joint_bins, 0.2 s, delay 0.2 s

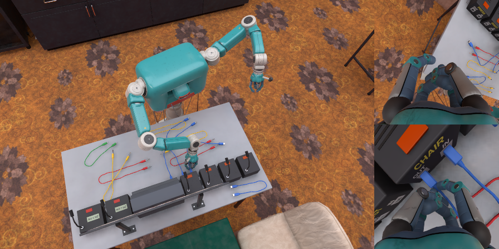R joints 74 32 -87 90 -131 86 93, 526 -169 34, 41 -33 -85, -87 14 -47, 0, tips 0 17 97, 9 0 122, 0 -15 73, -6 0 119. L joints 82 118 -72 129 -71 63 6, 361 415 293, 38 -17 -91, 82 -38 42, 0, tips 0 -16 97, 12 0 123, 0 16 73, -12 0 123. Torso joints 498. Base. Camera 960 -478 1659, -39 25 -88, 51 86 1

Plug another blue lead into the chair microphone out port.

128 128 128 128 128 128 128 0 128 128 128 126 128 129 128 128 128 123 128 130 128 128 128 128 128 128 128 0 128 128 128 128 128 128 128 128 128 128 128 128 128 128 128 128
